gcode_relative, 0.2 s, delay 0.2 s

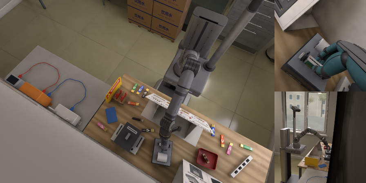R 605 110 81, -10 3 -99, 94 33 -8, 9, tips 13 29 104, 18 50 105, 4 50 104. Base. Camera 786 12 1175, -35 -19 -92, -49 87 1

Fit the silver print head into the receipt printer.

G91 G1 X0.0 Y-0.4 Z-3.8 A0.2 B0.0 C-0.1 S0.0
M100 (thumb) 0.4 0.7 -1.1
M100 (index) 0.8 1.0 0.8
